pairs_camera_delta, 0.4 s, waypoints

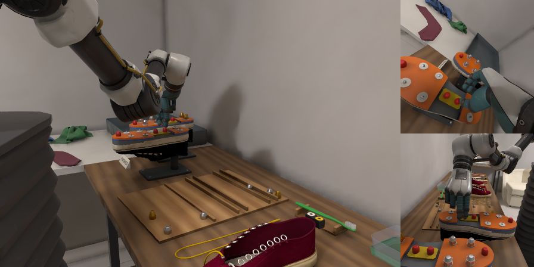R -128 -39 1166, 1 97 24, -46 -21 86, 21, tips 15 29 125, 24 65 125, 7 65 125, -10 40 66, -21 39 60. Base. Camera 418, -1 -97 -24

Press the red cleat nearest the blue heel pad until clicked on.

position x=+0 y=+22 z=+2 grip=-1 thumb thumb_x=+0 thumb_y=+0 thumb_z=+0 index index_x=+1 index_y=+0 index_z=+1 middle middle_x=+0 middle_y=+0 middle_z=+0 ring ring_x=+0 ring_y=+0 ring_z=-1 little little_x=-1 little_y=+0 little_z=+0 | base forward=+0 left=+0 turn_left=+0.0
